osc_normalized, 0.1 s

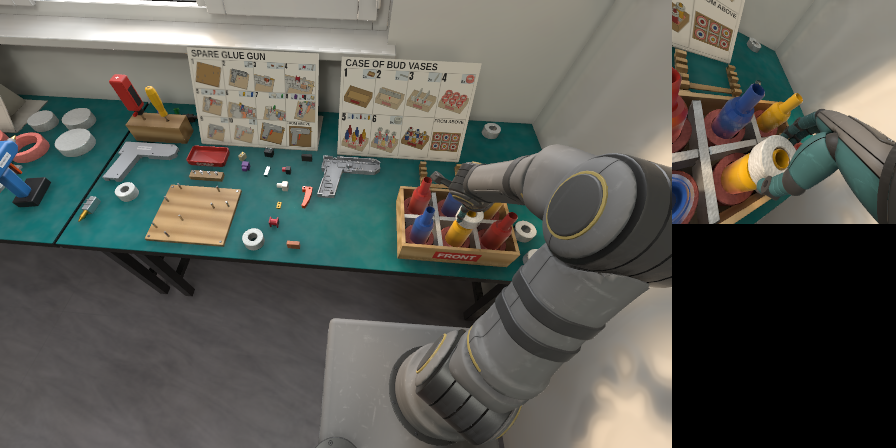R 452 -131 165, 1 0 -100, 58 -82 0, 52, tips 12 6 104, 18 70 106, 4 70 105. Base. Head 4 57. Camera 9 164 770, 54 4 -84, 7 -100 0

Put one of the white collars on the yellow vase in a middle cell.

[0.000, -0.002, -0.028, 0.000, 0.000, 0.000, 0.09, 0.000, 0.000, 0.000, 0.000, 0.000, 0.000, 0.000, 0.000, 0.000, 0.000, 0.000, 0.000, 0.000, 0.000]
